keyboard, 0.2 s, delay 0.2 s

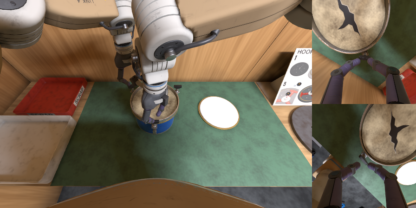R -3 369 219, 0 100 0, 65 0 76, 17, tips 0 -17 146, 0 16 147. L -108 378 404, 0 100 0, -77 0 -64, 17, tips 0 17 146, 0 -16 146. Base. Head 0 53. Camera 580, 0 80 59, 100 0 0

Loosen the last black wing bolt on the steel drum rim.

R> d15 f1 w27 e8 L> w1 e23 x1
